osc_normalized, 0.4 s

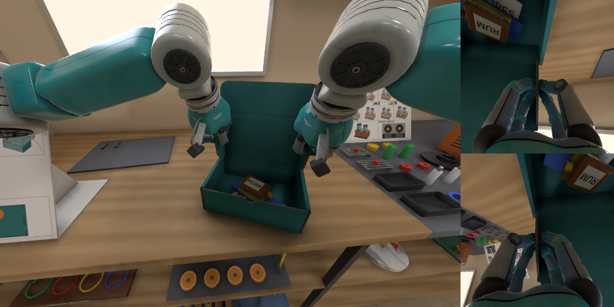R 488 -37 972, 55 -1 -83, 63 67 40, 2, tips 0 -7 122, 7 0 122, 0 8 123, -7 0 122. L 476 170 969, 55 5 -83, -68 62 -41, 1, tips 0 8 122, 7 0 122, 0 -6 122, -8 0 122. Base. Head 19 32. Camera 161 30 1141, 80 28 -54, 33 -94 0

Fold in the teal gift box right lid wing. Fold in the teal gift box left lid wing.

[-0.135, -0.012, -0.132, -0.004, -0.426, 0.024, 1.00, 0.000, 0.000, 0.000, 0.005, 0.000, 0.009, 0.006, 0.000, 0.000, 0.000, 0.000, 0.000, -0.138, -0.005, -0.132, 0.038, -0.424, -0.006, 1.00, 0.000, 0.000, 0.000, 0.000, 0.000, 0.000, 0.000, 0.000, 0.000, 0.000, 0.000, 0.000, 0.000, 0.000, 0.000, 0.000, 0.000]
